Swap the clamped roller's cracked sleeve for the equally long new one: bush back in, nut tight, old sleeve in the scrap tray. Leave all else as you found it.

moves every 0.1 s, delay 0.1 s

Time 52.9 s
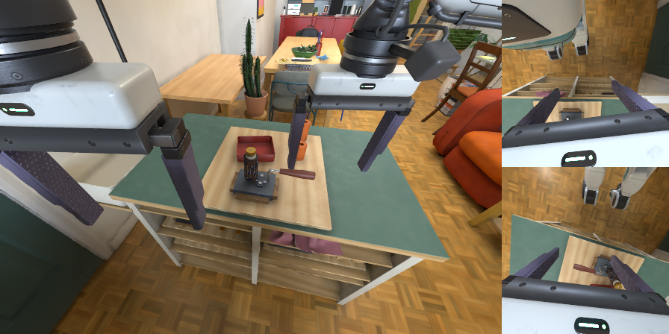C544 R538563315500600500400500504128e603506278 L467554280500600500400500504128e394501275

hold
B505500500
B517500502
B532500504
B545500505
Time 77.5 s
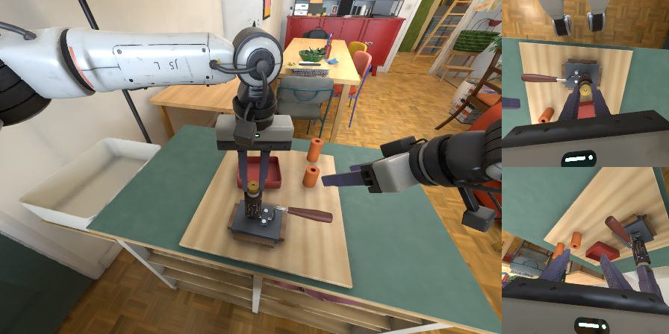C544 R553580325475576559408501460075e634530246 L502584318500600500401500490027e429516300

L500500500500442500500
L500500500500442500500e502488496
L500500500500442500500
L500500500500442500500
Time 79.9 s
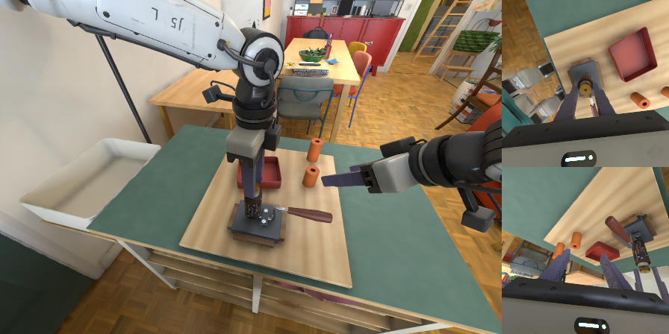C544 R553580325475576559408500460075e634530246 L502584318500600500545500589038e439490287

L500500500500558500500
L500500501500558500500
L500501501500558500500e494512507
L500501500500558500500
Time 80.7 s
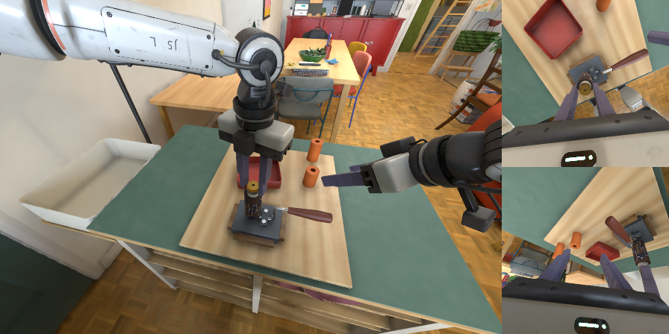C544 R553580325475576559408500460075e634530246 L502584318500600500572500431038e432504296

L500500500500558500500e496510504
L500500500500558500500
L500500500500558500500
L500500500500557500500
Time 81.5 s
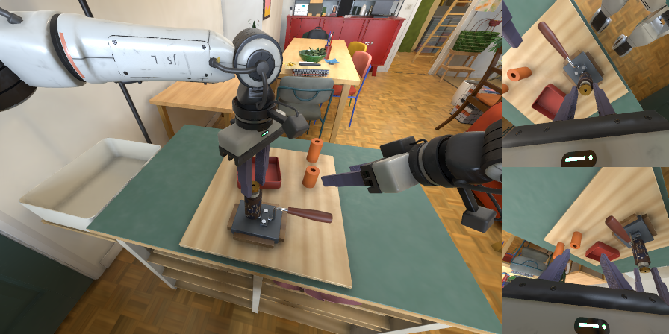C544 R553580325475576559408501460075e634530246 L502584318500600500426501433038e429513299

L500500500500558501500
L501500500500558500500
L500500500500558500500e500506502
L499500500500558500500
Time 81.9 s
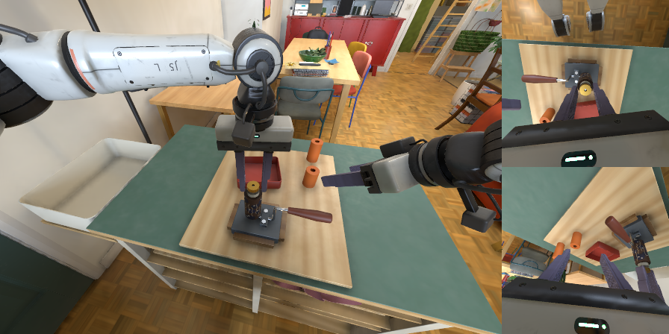C544 R553581325475576559408500460075e634530246 L502584318500600500403500524038e429518300

L500500500500558500500
L500500500500554501479
L500500500500535501500
L500500499500515500500
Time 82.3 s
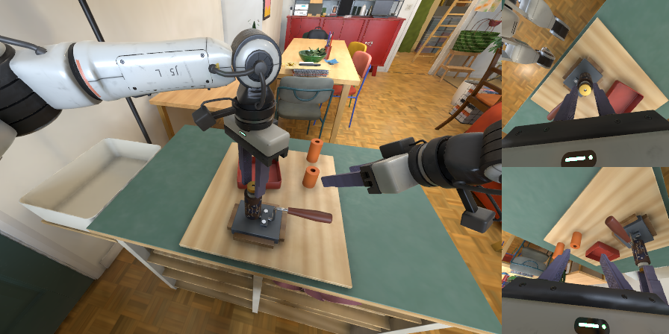C544 R553581325475577559408501460075e635530246 L502584318500600500450500587038e429521301

hold
L500500500500501500500
hold
hold
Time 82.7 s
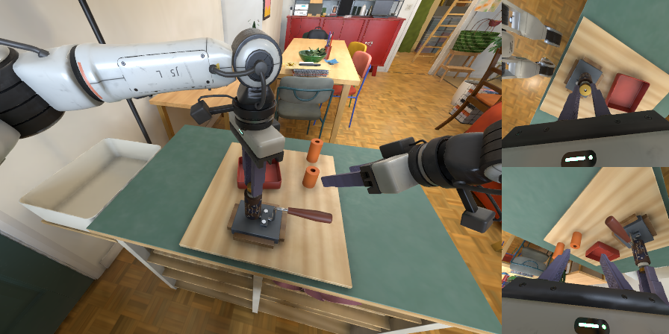C544 R553581325475576559408501460075e635530246 L502584318500600500457500590027e429522301

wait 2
L501500500500475500500
L501500500500451500500e501492498
L501500500500443500500
L500500500500443500500
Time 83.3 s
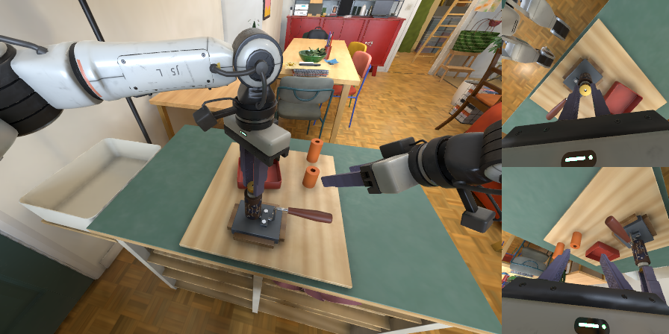C544 R553581325475577559408501460075e635530246 L502584318500600500421500561027e429519301

L500500500500442500500e500490497
L500500500500442500500
L500500500500442500500
L500500500500442500500
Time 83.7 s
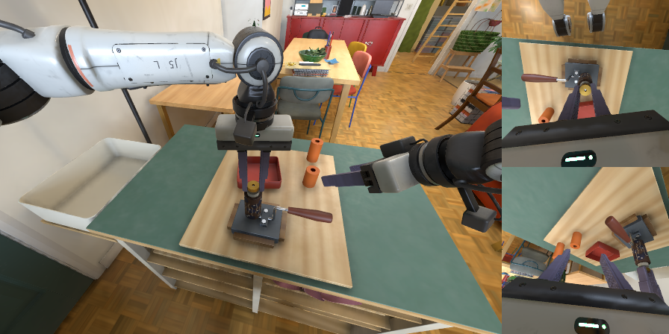C544 R553580325475576559408500460075e634530246 L502584318500600500401500490027e429516300

L500500500500442500500
L500500500500442500500e502487496
L500500500500442500500
L500500500500442500500
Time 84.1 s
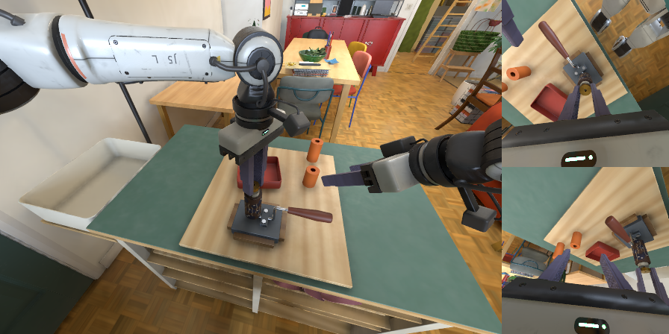C544 R553580325475576559408501460075e634530246 L502584318500600500454500411027e430510298

L500500500500442500500
L500500500500442500500
L500500500500442500500e504486494
L500500500500442500500
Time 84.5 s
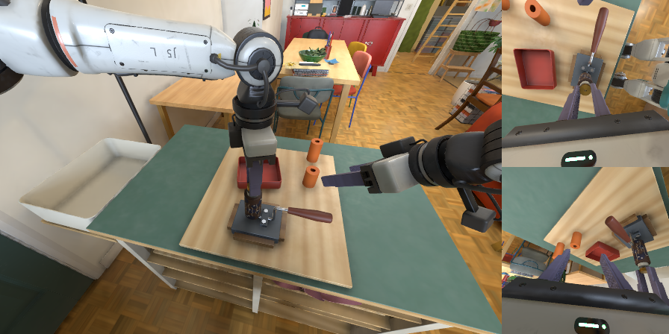C544 R553580325475577559408501460075e634530246 L502584318500600500538500408027e431506296

L500500500500442500500
L500500500500442500500
L500500500500442500500
L500500500500442500500e508484492
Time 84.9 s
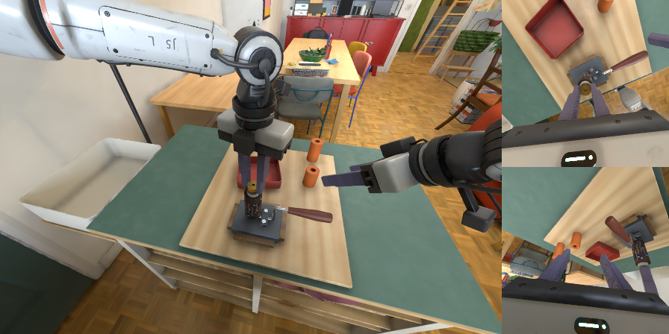C544 R553580325475577559408501460075e634530246 L502584318500600500592500460027e433501294

L500500500500442500500
L500500500500442500500
L500500500500442500500
L500500500500442500500
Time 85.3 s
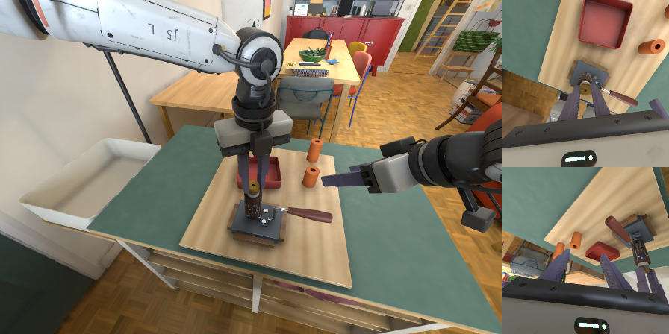C544 R553580325475576559408501460075e634530246 L502584319500600500589500545027e436495291

L500500500500442500500e513483488
L501500500500446500511
L501500500500465500500
L501500500500489500500
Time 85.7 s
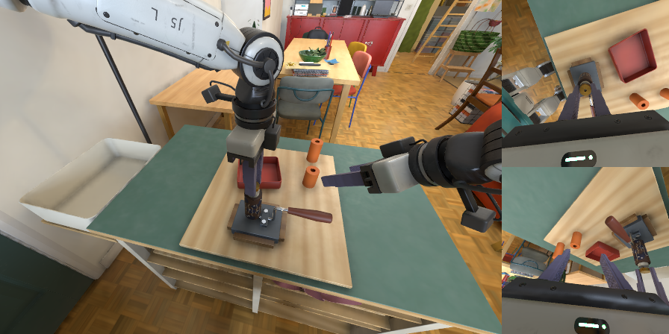C544 R553581325475576559408501460075e634530246 L502584319500600500525500597027e440488286

L501500500500519500500
L501500500500544500500
L499501500500555500500
L499501500500556500500
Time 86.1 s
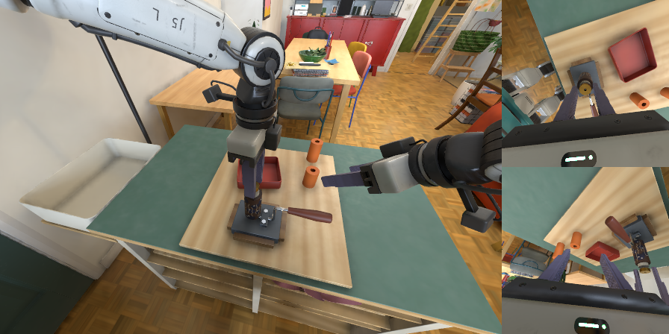C544 R553581325475576559408500460075e634530246 L502584318500600500554500584038e438492288

L500500500500556500500
L500499501500556500500
L500500501500556500500
L500500500500556500500e494512506
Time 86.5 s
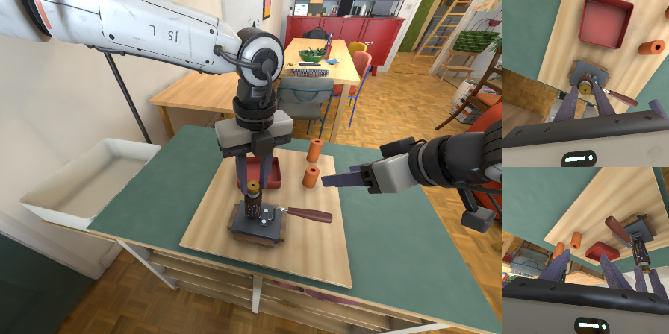C544 R553581325475576559408500460075e634530246 L502584318500600500597500526038e435497292

L500500500500556500500
L500500500500556500500
L500501500500555500500
L500501500500555500500
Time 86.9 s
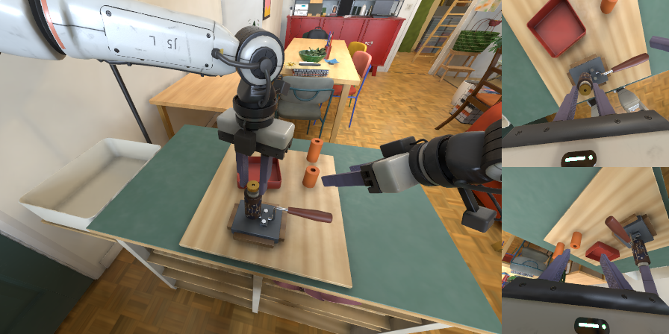C544 R553580325475576559408500460075e634530246 L502584319500600500583500445038e432503295

L500500499500556500500e497509504
L500500500500556500500
L500500500500556500500
L500500500500556500500
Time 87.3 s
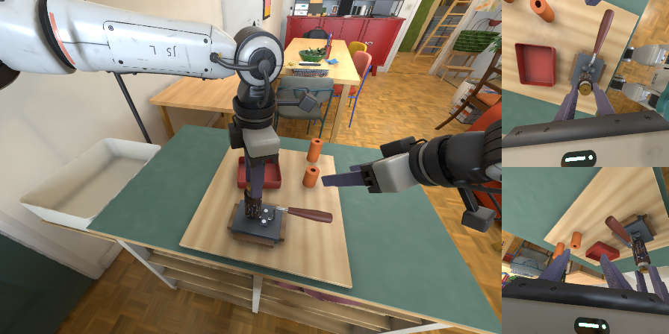C544 R553580325475576559408501460075e634530246 L502584318500600500515500401038e431508297

L500500500500556500500
L500500500500552500479e499508503
L500500500500534500500
L500500500500515500500
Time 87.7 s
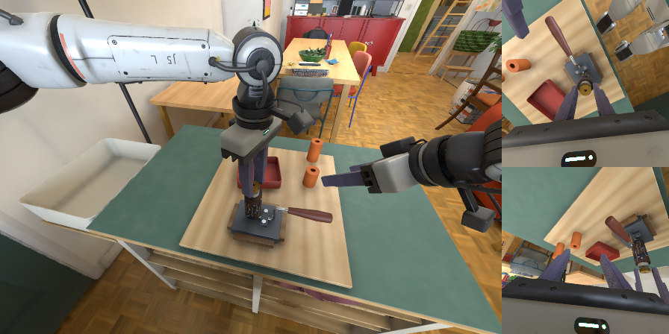C544 R553580325475576559408501460075e634530246 L502584318500600500433501426038e429513299

hold
hold
hold
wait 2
L500500500500476500500
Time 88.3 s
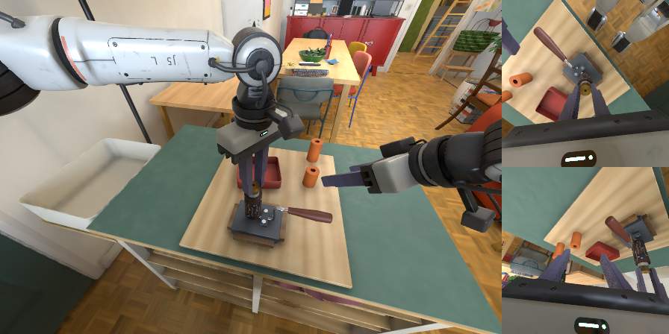C544 R553581325475576559408500460075e634530246 L502584318500600500427500431027e429513299

L500500500500453500500
L500500500500444500500e503488496
L500500500500443500500
L500500500500444500500
